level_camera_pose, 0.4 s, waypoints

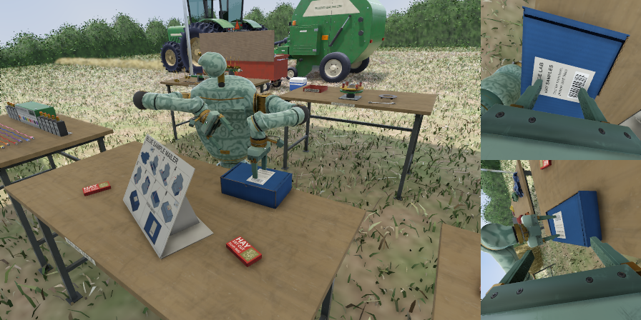R -86 419 1140, 60 56 -57, -50 82 29, 110. L 61 520 1009, 2 100 3, -51 4 -86, 70. Base. Camera 623, -2 42 91, 100 4 0
R478605535560556443450582529110 L515630502502600503449504414070 B500500500

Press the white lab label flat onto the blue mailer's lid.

R479605535560556443450582529110 L522633498
